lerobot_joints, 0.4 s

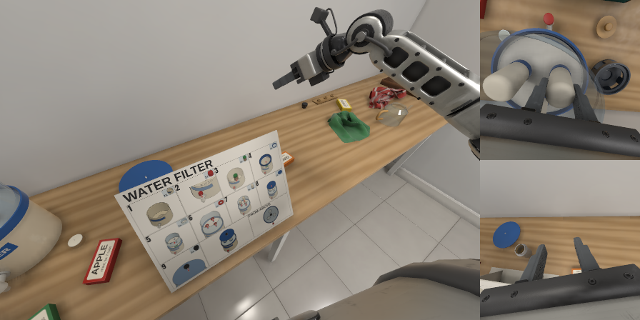R joints 62 64 -45 100 -100 61 0, 566 -286 364, 66 38 -65, 50 -87 0, 47. L joints 62 61 -41 48 -116 99 166, 457 592 223, 0 0 -100, -12 99 0, 40. Torso joints 484. Base. Camera 117 -23 577, 66 -20 -73, -29 -96 0
{"right_j1.pos": 61.7, "right_j2.pos": 63.7, "right_j3.pos": -45.2, "right_j4.pos": 100.1, "right_j5.pos": -99.5, "right_j6.pos": 61.0, "right_j7.pos": 0.2, "right_grip.pos": 42, "left_j1.pos": 62.0, "left_j2.pos": 60.9, "left_j3.pos": -40.9, "left_j4.pos": 48.3, "left_j5.pos": -116.2, "left_j6.pos": 98.5, "left_j7.pos": 166.5, "left_grip.pos": 37, "t1.pos": 483.8, "forward.pos": 0.0, "left.pos": 0.0, "turn_left.pos": 0.0}

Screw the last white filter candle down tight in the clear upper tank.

{"right_j1.pos": 61.7, "right_j2.pos": 63.6, "right_j3.pos": -45.2, "right_j4.pos": 100.1, "right_j5.pos": -99.6, "right_j6.pos": 61.0, "right_j7.pos": 0.2, "right_grip.pos": 42, "left_j1.pos": 63.0, "left_j2.pos": 61.5, "left_j3.pos": -43.3, "left_j4.pos": 48.4, "left_j5.pos": -114.5, "left_j6.pos": 97.8, "left_j7.pos": 137.4, "left_grip.pos": 28, "t1.pos": 483.8, "forward.pos": -0.1, "left.pos": 0.0, "turn_left.pos": 0.0}
